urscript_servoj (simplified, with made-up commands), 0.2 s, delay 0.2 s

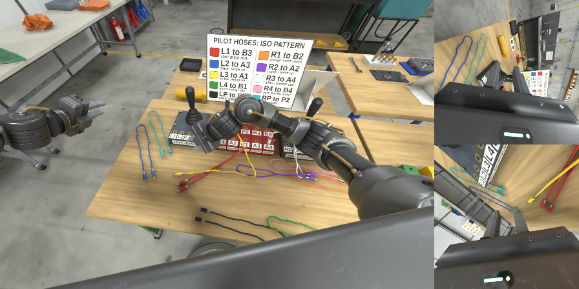R joints 55 20 -61 101 -64 -31 19, 540 13 153, 30 58 -75, -72 -38 -58, 27. L joints 89 65 -102 116 -15 -28 -19, 635 301 305, 83 -35 -44, 20 -56 81, 27. Torso joints 804. Base. Head -10 53. Camera 123 -13 692, 59 -11 -80, -18 -98 0
right: servoj([0.9632, 0.3536, -1.0584, 1.7696, -1.1254, -0.5466, 0.3249])
right: rq_move(192)
left: servoj([1.5503, 1.1319, -1.7766, 2.0323, -0.2623, -0.4918, -0.3264])
left: rq_move(192)
set_torso([0.804])
set_base([0.000, 0.000, 0.0000])
set_head([-0.1810, 0.9260])

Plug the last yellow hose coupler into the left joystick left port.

right: servoj([0.8070, 0.2495, -0.9583, 1.6176, -1.0859, -0.4101, 0.7286])
left: servoj([1.5502, 1.1317, -1.7765, 2.0329, -0.2621, -0.4926, -0.3266])
set_base([0.000, 0.000, -0.0001])
